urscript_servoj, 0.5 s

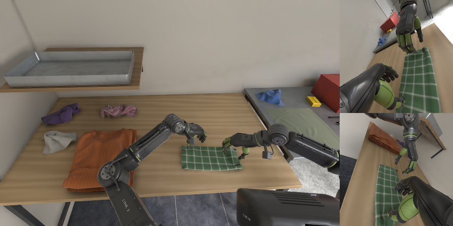R joints 93 54 -78 114 95 -59 3, 451 -108 92, 5 9 -99, 52 85 10, 54, tips 15 12 124, 21 81 125, 4 82 125, -13 82 122, -28 84 109. L joints 87 36 -71 93 93 -64 -6, 524 51 94, 5 -10 -99, -46 88 -11, 55, tips 15 -12 124, 21 -82 125, 4 -82 125, -12 -82 122, -28 -84 109. Torso joints 238. Base. Camera -47 225 777, 76 -6 -65, -6 -100 1
servoj([1.6247, 0.9355, -1.3642, 1.9882, 1.6662, -1.0349, 0.0554]) # right
rq_move(110) # right
set_thumb([0.015, 0.012, 0.124]) # right
set_index([0.021, 0.081, 0.125]) # right
set_middle([0.004, 0.082, 0.125]) # right
set_ring([-0.013, 0.082, 0.122]) # right
set_little([-0.028, 0.084, 0.109]) # right
servoj([1.5234, 0.6354, -1.2410, 1.6317, 1.6250, -1.1189, -0.1051]) # left
rq_move(109) # left
set_thumb([0.015, -0.012, 0.124]) # left
set_index([0.021, -0.082, 0.125]) # left
set_middle([0.004, -0.082, 0.125]) # left
set_ring([-0.012, -0.082, 0.122]) # left
set_little([-0.028, -0.084, 0.109]) # left
set_torso([0.238])
set_base([0.000, 0.000, 0.0000])

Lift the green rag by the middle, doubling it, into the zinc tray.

servoj([1.5860, 0.7688, -1.3540, 1.8507, 1.7785, -1.0927, -0.1942]) # right
rq_move(109) # right
set_ring([-0.013, 0.081, 0.122]) # right
set_little([-0.028, 0.083, 0.109]) # right
servoj([1.5096, 0.4141, -1.2163, 1.3084, 1.7764, -1.2512, -0.5294]) # left
set_base([0.000, 0.000, 0.0001])
